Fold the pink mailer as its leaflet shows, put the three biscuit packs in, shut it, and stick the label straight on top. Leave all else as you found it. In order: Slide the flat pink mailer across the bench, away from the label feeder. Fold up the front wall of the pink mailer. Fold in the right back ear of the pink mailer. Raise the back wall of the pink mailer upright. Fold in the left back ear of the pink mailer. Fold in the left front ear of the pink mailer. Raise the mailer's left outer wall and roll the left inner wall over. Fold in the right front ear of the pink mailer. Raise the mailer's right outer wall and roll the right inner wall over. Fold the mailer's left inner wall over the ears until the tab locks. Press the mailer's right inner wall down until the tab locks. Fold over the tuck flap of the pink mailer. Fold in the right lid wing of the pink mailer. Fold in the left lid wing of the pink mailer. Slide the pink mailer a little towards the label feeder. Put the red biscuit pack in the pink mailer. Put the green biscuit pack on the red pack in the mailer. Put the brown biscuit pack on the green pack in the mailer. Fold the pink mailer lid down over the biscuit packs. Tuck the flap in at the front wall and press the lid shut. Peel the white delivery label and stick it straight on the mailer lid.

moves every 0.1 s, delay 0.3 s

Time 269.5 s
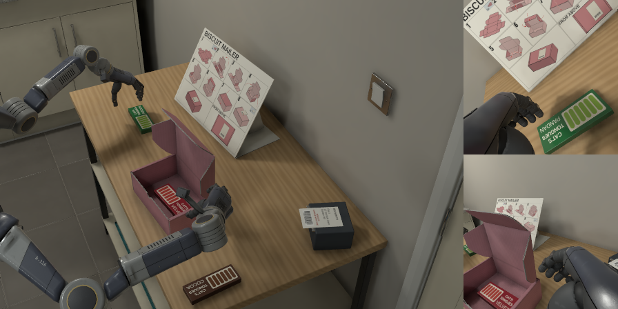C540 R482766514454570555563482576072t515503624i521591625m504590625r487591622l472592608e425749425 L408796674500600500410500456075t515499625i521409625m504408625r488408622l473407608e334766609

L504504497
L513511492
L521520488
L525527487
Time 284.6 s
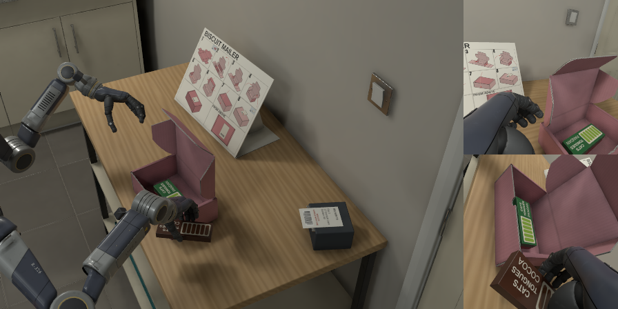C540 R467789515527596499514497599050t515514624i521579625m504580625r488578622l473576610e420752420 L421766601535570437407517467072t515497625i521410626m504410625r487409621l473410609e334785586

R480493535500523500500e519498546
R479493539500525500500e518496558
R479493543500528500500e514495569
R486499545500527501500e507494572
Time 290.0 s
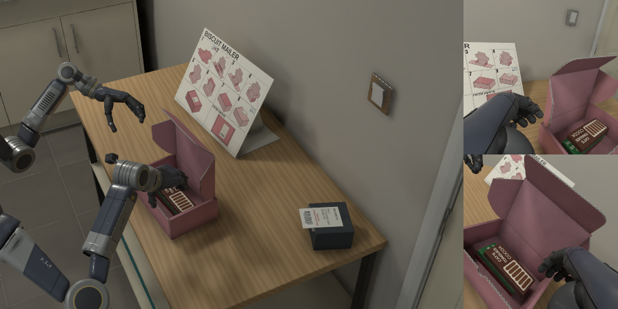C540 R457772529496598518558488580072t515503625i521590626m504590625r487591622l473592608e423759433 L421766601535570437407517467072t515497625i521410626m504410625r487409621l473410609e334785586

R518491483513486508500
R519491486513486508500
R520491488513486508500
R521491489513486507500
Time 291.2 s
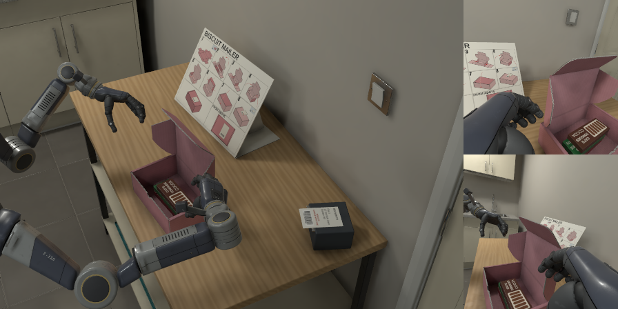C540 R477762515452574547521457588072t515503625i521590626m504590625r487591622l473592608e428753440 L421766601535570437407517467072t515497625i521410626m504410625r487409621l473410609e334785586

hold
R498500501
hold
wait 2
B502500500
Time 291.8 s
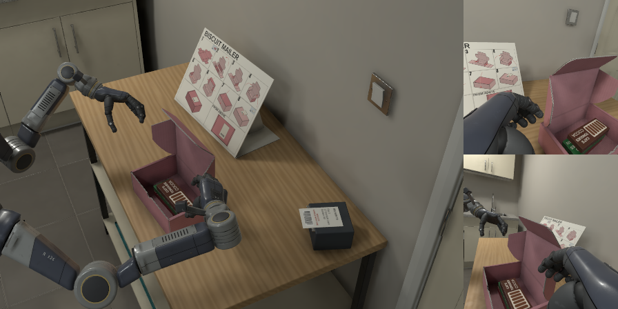C540 R476762515452574547521458588072t515503625i521590626m504590625r487591622l473592608e428753440 L421766601535570437407517467072t515497625i521410626m504410625r487409621l473410609e334785586

B511500500
B524499500
B534499501
B539499501
B537499501
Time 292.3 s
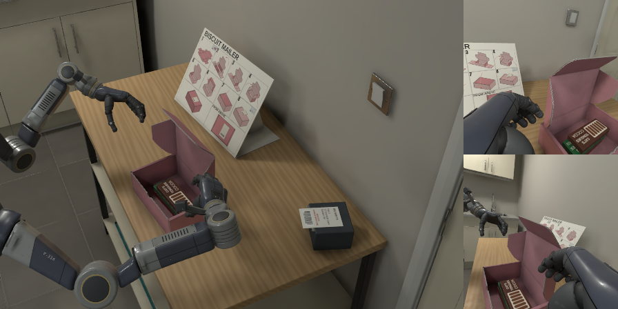C540 R477761515453574547521458588072t515503625i521590626m504590625r487591622l473592608e430753441 L422766601536570438407518467072t515497625i521410626m504410625r487409621l473410609e335785586

B529499500
B516499500
hold
hold
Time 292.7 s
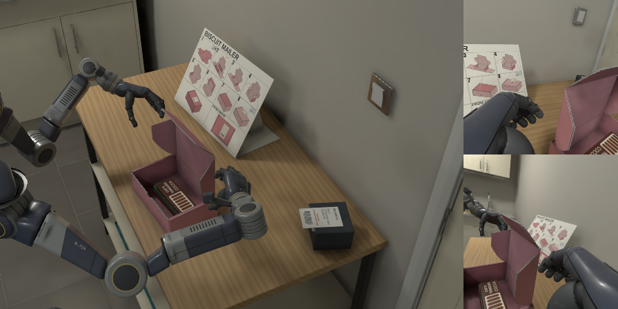C540 R494763523452574547521458588072t515503625i521590626m504590625r487591622l473592608e445753448 L438767609535570437407517467072t515497625i521410626m504410625r487409621l473410609e350785593

hold
hold
hold
hold
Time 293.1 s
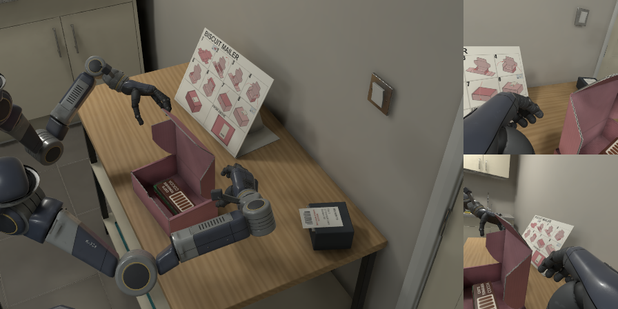C540 R495762524453574547521458588072t515503625i521590626m504590625r487591622l473592608e448754449 L440766610536570438407518467072t515497625i521410626m504410625r487409621l473410609e353785594

hold
hold
hold
hold
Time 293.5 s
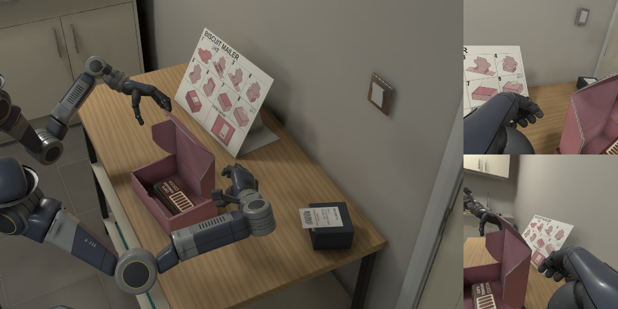C540 R496762524452574547521458588072t515503625i521590626m504590625r487591622l473592608e448753449 L441766610535570437407517467072t515497625i521410626m504410625r487409621l473410609e353785595

R499500500t500502500i500499500m500499500r500499500l500499500 L497497501503507496500t500498500m500501500r500501500l500499500
R498499500t500507500i500496500m500498500l500499500 L494494501507515491500t500492500i500503500m500502500
Rt500502500i500499500m500499500l500501500 L490492502509520488500t500498500i500501500m500501500
Rt500499500i500501500 L489491502510522487500t500502500
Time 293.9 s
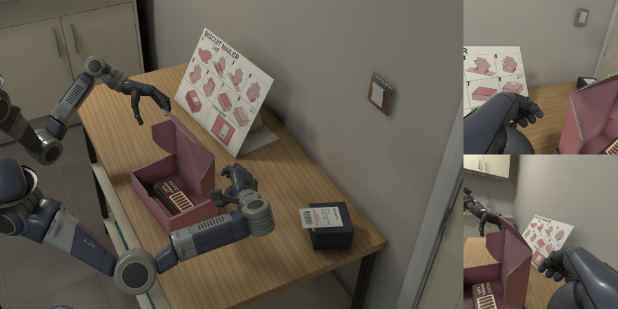C540 R496762524452574547521458588072t515503625i521590626m504590625r487591622l473592608e448753449 L441766610535570438407517467072t515497625i521410626m504410625r487409621l473410609e353785594

L491492502509519488500m500499500
L494495502507514491500
L496497501504508496500
hold
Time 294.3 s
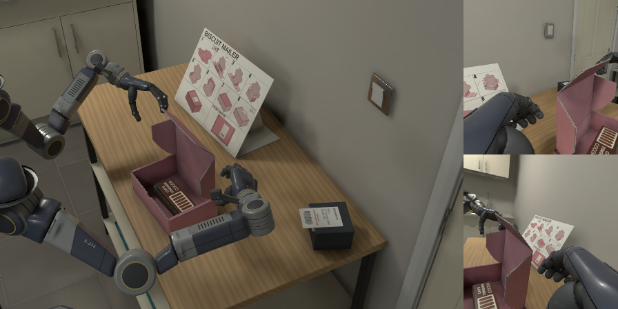C540 R496762524452574547521458588067t515506625i521588626m504589625r488590622l473590609e448753449 L437763611529572438406535497068t515494625i521411626m504411625r487410621l473409609e355782599

L499499499500500500500
L499500499
hold
hold
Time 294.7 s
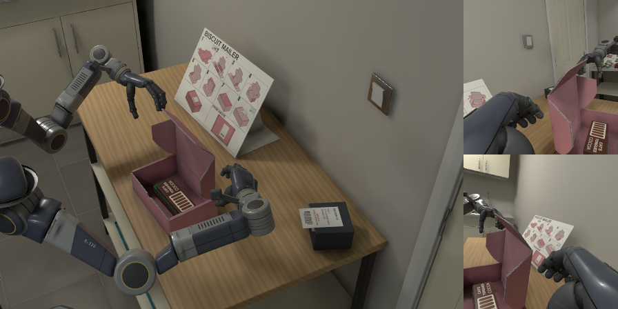C540 R496762524452574547521458588069t515505625i521589626m504589625r488590622l473591609e448753449 L436762611527574439410542512070t515496625i521411626m504411625r487410621l473409609e356779602

R499501506501499500500 L506500498500502499500
R500502513501498500500 L513501497500503499500
R501502519501497500500 L519503496500504499500
R501503523502497499500 L524504495499505498500
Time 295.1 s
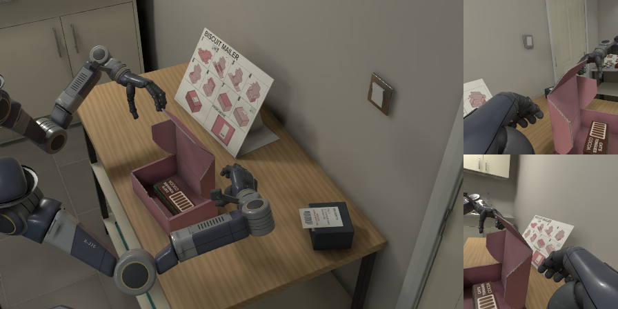C540 R496762524452574547521458588069t515505625i521589626m504589625r488590622l473591609e448753449 L436762611527574439410542512070t515496625i521411626m504411625r487410621l473409609e356780602

R501503525503497499500 L525503494499505497500
R500502524502497499500 L524502493500505497500
R495501523502498499500 L521502489500504498500
R490501521501499500500 L517501483500502499500
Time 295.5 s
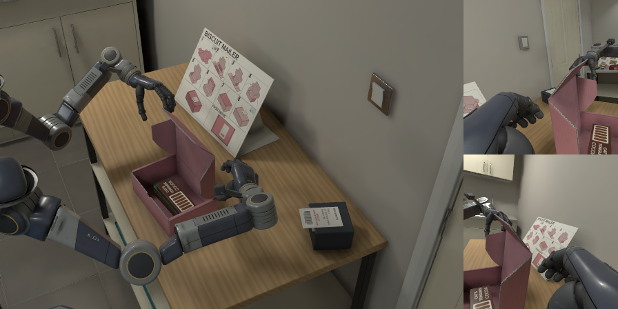C540 R496763532451573547517456588069t515505625i521589626m504589625r488590622l473591609e450752456 L444763610524573436412544517070t515496625i521411626m504411625r487410621l473409608e361777604

R485501518501499500500 L511500478500501499500
R480500514 L504499475
R477500506e491515489 L496500475501499499500
R475501500501501498500e488518483 L489501476502499497500
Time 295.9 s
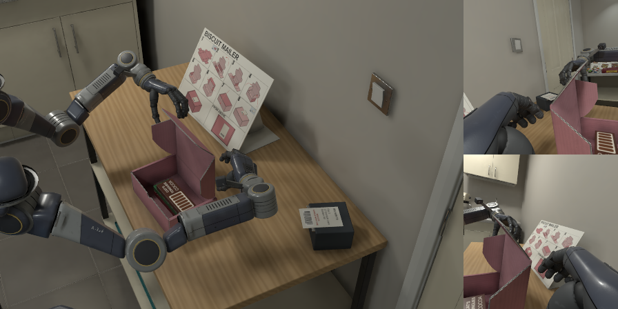C540 R495764543449572547514453587069t515505625i521589626m504589625r488590622l473591609e452751463 L454764605523572435414547522070t515496625i521411626m504411625r487410621l473409608e367774603

R473502497503502495500 L485503476503498493500
R472504496506503492500 L484505476505497489500r500503500l500502501
R473507496509504489500 L484509476507495486500t500494500i500502500m500502500r500505500l500505501
R474510495511505487500 L484512478508494484500t500489500i500505500m500503500
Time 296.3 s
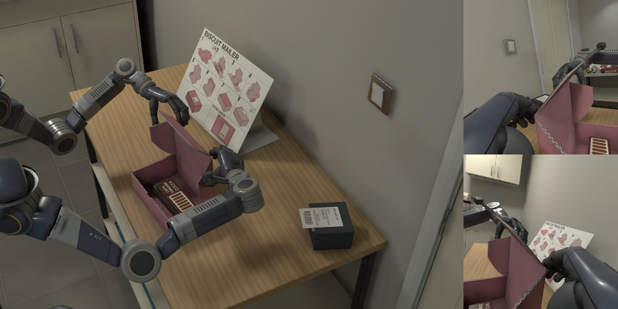C540 R486765546450573548513452587069t515505625i521589626m504589625r488590622l473591609e447758459 L453765594524573436415548523071t515496625i521411626m504411625r487410621l473409608e364779598

R476512493511505488500 L483515482507495486500
R479514491510505489500 L482517485505496488500t500492500i501507500m500504500r500503500l499499499
R483517490507504492500 L483520489504497492500t500497500m500504500r500505500l499501498
R485519490505503495500e471517497 L484522492502498495500m500504500r500505500l499501498
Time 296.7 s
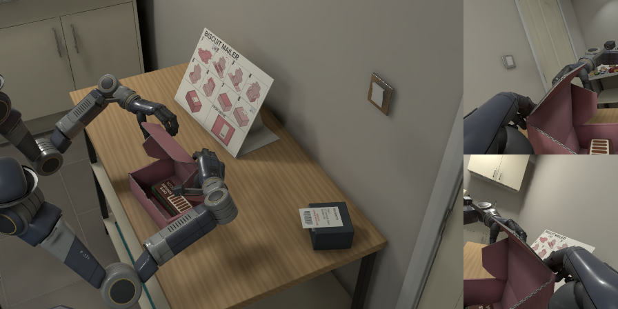C540 R475768545466573559510440579070t515504625i521589625m504589625r488590622l473591609e434773452 L448769585544572446425562522066t515493625i520411625m504412625r487414621l473416610e353789584

R488520491503501497500 L487524495501499497500t501500500r500504500l499502498
R491520491 L491524498t501501500
R494517493500500500500 L495520500t501502500i500503500
R496512495 L498514500t501502500
